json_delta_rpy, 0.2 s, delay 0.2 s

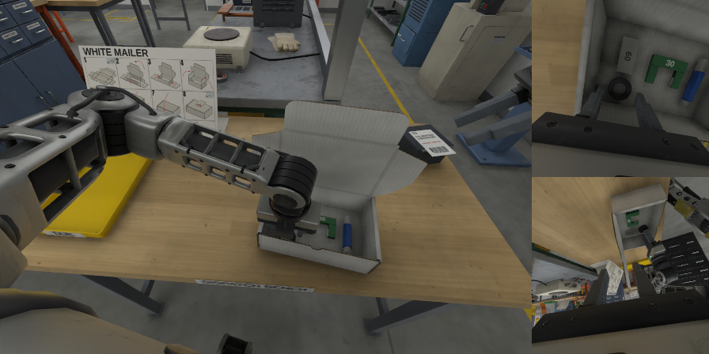R 487 -219 1085, -2 71 -71, -100 -3 0, 41. L 356 39 855, 18 0 -98, 3 -100 0, 50. Base. Head 16 49. Camera 115 21 1299, 64 18 -75, 27 -96 0

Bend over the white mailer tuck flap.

{"right": {"position": {"x": -0.3, "y": 11.3, "z": -10.1}}, "left": {"position": {"x": 8.2, "y": -10.7, "z": 49.9}, "rotation": {"roll": -3.7, "pitch": 4.1, "yaw": 12.2}, "grip": 0.00}}
